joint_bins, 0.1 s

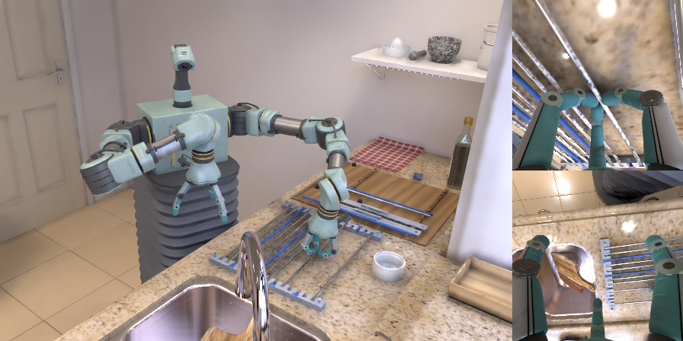R joints 96 28 -71 110 -130 140 134, 428 -108 439, -1 0 -100, 22 97 0, 142, tips 0 -82 147, 71 41 147, -71 41 147. L joints 98 30 -112 75 -98 94 39, 557 206 260, -16 -7 -98, 87 46 -17, 4, tips 0 15 132, 7 -4 132, -7 -4 132. Torso joints 370. Base. Camera 1557 -613 1128, -78 47 -42, 50 86 2

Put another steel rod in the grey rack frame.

128 128 128 128 128 128 128 255 128 128 128 128 128 128 128 128 128 128 128 128 128 128 128 128 5 128 130 129 130 127 129 126 126 129 128 128 128 128
